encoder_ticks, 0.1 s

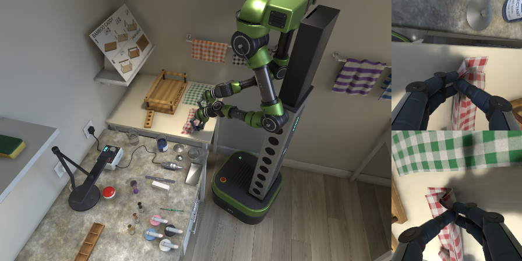R joints -55 -9 91 -51 -39 -117, 396 93 48, 33 13 -93, -87 -33 -36, 0, tips 0 -10 144, 12 3 146, -12 2 146. L joints -7 -38 111 -59 -29 -111, 329 262 48, 32 13 -94, 87 34 35, 0, tips 0 7 144, 12 -5 146, -12 -4 146. Torso joints 745. Base. Camera -340 1166 1219, 41 -55 -73, -80 -60 0
1418,1950,3088,1463,1606,715,0,0,-10,144,12,3,146,-12,2,146,1972,1618,3311,1381,1718,791,0,0,7,144,12,-5,146,-12,-4,146,745,0,0,2048

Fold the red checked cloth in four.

1388,1925,3063,1342,1624,851,0,0,17,128,12,-19,134,-12,-20,133,1887,1599,3265,1184,1678,1031,0,0,-19,127,12,15,134,-12,17,134,745,0,0,2048
